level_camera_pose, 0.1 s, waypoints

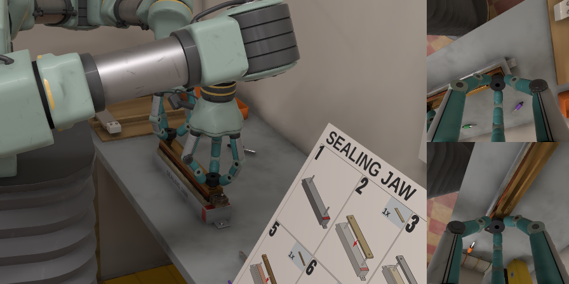R 26 606 1101, 0 100 0, 90 0 43, 27, tips 0 -23 146, 19 10 146, -19 10 146. L -63 606 1280, 0 100 -1, -51 1 86, 27, tips 0 21 146, 19 -12 146, -19 -10 147. Base. Camera 688, 2 44 90, 100 -4 0
R506652525500600500590500543027t500500500i500500500m500500500 L484651570500600499449501586027t500500500i500500500m500500500 B500500500

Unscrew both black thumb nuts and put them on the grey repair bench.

R506651525500600500598500480032t500498500i502501500m498500500 L484651570500600499510501600033t500504500i502499500m497498500
